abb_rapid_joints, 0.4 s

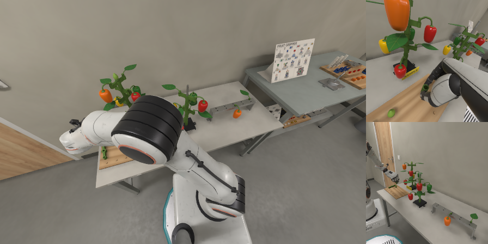R joints -68 30 98 -68 77 128, 436 484 158, 25 21 -95, 65 -76 0, 5, tips 21 48 177, 22 86 178, 9 64 89, -15 61 79, -31 59 72. Torso joints 463. Base. Camera 14 152 801, 60 -6 -80, -9 -100 0
MoveAbsJ [-67.9,30.0,97.9,-67.9,76.6,127.7], vmax, fine, tool0;
g_MoveTo 5.4;
Set_thumb [21.5,48.2,176.6];
Set_index [22.0,86.1,177.7];
Set_middle [9.4,63.6,89.1];
Set_ring [-14.7,61.1,79.2];
Set_little [-31.2,59.3,72.0];
Set_torso [463.3];
Set_base [0.0,0.0,0.0];

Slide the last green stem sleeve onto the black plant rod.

MoveAbsJ [-61.0,16.9,107.5,-68.4,80.3,123.3], vmax, fine, tool0;
g_MoveTo 0.0;
Set_thumb [23.2,60.5,173.3];
Set_index [24.0,75.3,174.3];
Set_middle [9.2,62.8,89.5];
Set_ring [-15.1,61.6,78.9];
Set_little [-30.3,58.9,72.7];
